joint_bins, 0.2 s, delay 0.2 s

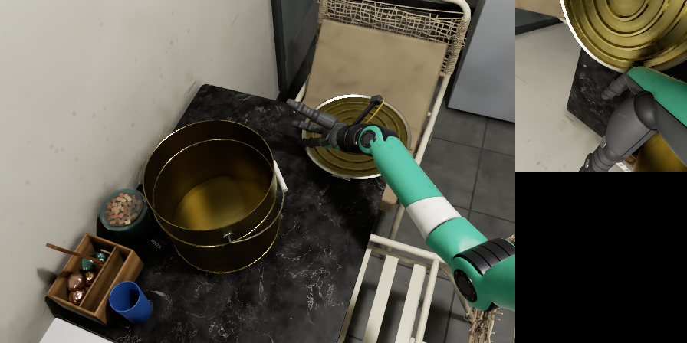R joints 46 23 63 42 -38 113, 705 -495 144, 98 -14 10, 6 -25 -97, 119, tips 21 -14 152, 30 130 154, 7 190 126. Camera 401 253 1089, 29 -49 -83, -92 -38 -10

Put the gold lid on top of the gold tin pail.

131 125 132 128 127 128 255 128 128 128 128 128 128 134 129 126
